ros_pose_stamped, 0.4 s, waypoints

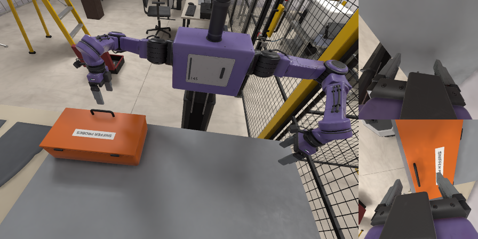R 272 -453 1125, 12 -1 -99, 99 6 12, 92. L 383 367 1031, 0 -30 -95, 94 -32 11, 89. Base. Camera 776 -62 1657, -62 -5 -78, -14 99 4
right_pose: {position: {x: 0.2720, y: -0.4533, z: 1.1250}, orientation: {x: 0.685, y: 0.726, z: 0.040, w: 0.046}}
right_gripper: {position: 0.0921}
left_pose: {position: {x: 0.3833, y: 0.3666, z: 1.0313}, orientation: {x: 0.809, y: 0.567, z: -0.088, w: 0.127}}
left_gripper: {position: 0.0888}
base: {forward: 0.0000, left: 0.0000, turn_left: 0.000}

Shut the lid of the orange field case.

right_pose: {position: {x: 0.2720, y: -0.4369, z: 1.1484}, orientation: {x: 0.685, y: 0.727, z: 0.035, w: 0.039}}
left_pose: {position: {x: 0.3833, y: 0.3667, z: 1.0315}, orientation: {x: 0.809, y: 0.567, z: -0.088, w: 0.127}}
left_gripper: {position: 0.0938}
